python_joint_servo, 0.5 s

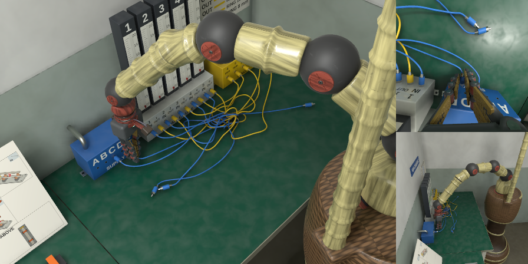R joints -42 58 21 57 -1 42 7, 587 505 55, 3 1 -100, -59 81 -1, 12. Torso joints 330. Base. Camera -396 584 1186, 64 -20 -74, -36 -93 -6
arm.servo_j([-0.741, 1.009, 0.361, 0.997, -0.020, 0.737, 0.130])
arm.gripper.move(0.012)
torso.move(0.330)
base.move(0.000, 0.000, 0.000)

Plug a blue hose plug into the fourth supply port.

arm.servo_j([-0.764, 1.019, 0.346, 0.975, -0.020, 0.765, 0.346])
arm.gripper.move(0.000)
